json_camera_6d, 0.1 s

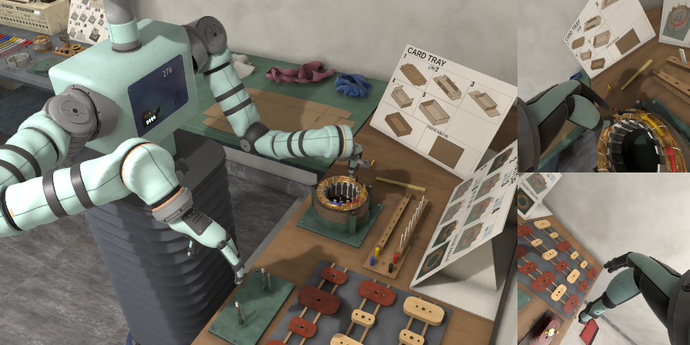R -71 149 798, 7 79 61, 85 27 -45, 81, tips 13 -10 103, 18 89 104, 3 90 105. L 261 -4 1334, 12 73 67, -45 64 -62, 7, tips 13 -26 105, 13 -54 106, 5 -37 62. Base. Camera 1765, -7 -79 -61
{"right": {"position": [-0.071, 0.149, 0.798], "rotation": [0.519, -0.554, 0.651, 0.852, 0.272, -0.448], "gripper": 0.081, "thumb": [0.013, -0.010, 0.103], "index": [0.018, 0.089, 0.104], "middle": [0.003, 0.090, 0.105]}, "left": {"position": [0.261, -0.004, 1.334], "rotation": [0.884, 0.232, -0.407, -0.453, 0.640, -0.620], "gripper": 0.007, "thumb": [0.013, -0.026, 0.105], "index": [0.013, -0.054, 0.106], "middle": [0.005, -0.037, 0.062]}, "base": [0.000, 0.000, 0.000]}

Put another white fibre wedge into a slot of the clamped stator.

{"right": {"position": [-0.070, 0.149, 0.798], "rotation": [0.519, -0.553, 0.652, 0.852, 0.272, -0.448], "gripper": 0.081, "thumb": [0.013, -0.010, 0.103], "index": [0.018, 0.089, 0.104], "middle": [0.003, 0.090, 0.105]}, "left": {"position": [0.293, -0.004, 1.325], "rotation": [0.809, 0.312, -0.499, -0.574, 0.603, -0.554], "gripper": 0.007, "thumb": [0.013, -0.025, 0.105], "index": [0.013, -0.053, 0.106], "middle": [0.005, -0.037, 0.062]}, "base": [0.000, 0.000, 0.000]}
